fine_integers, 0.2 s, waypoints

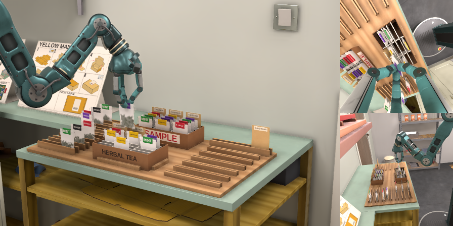R 418 -211 191, 1 -2 -100, -53 85 -2, 0, tips 0 -7 152, 9 5 153, -7 4 152. Base. Camera -853 -1279 614, 78 56 -27, 58 -82 -1
41792,-21109,19116,-8686,30146,-266,0,0,-686,15240,890,514,15328,-664,384,15201,0,0,0

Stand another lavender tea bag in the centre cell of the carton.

40828,-22437,17108,-8690,30189,-321,0,0,228,14781,-445,-291,14552,377,-183,14612,-3,0,-1
